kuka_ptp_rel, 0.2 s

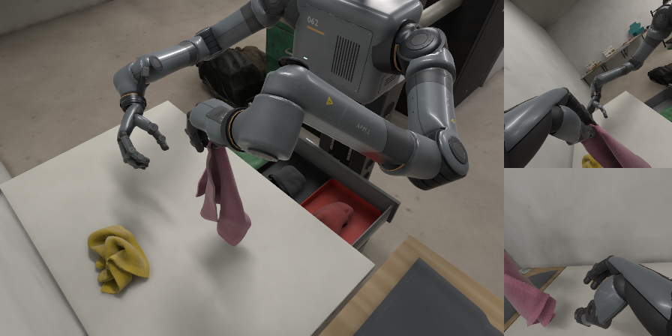R joints 25 47 -15 102 91 -52 33, 619 -133 317, -15 86 -49, 99 17 0, 46, tips 16 15 124, 26 78 125, 6 78 125, -15 78 121. L joints 63 50 -25 89 116 -82 -37, 586 78 484, -4 -35 -94, -3 94 -35, 0, tips 15 -39 124, 24 -51 125, 6 -51 126, -13 -48 121. Torso joints 637. Base. Camera 872 490 953, -46 -49 -74, -73 69 0

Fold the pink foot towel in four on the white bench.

R: PTP_REL {A1 -0.07, A2 0.16, A3 0.31, A4 0.17, A5 0.56, A6 -0.47, A7 -0.37}
R: GRIP(46.5)
L: PTP_REL {A1 -0.08, A2 -0.44, A3 0.55, A4 -0.11, A5 1.41, A6 -1.96, A7 -1.83}
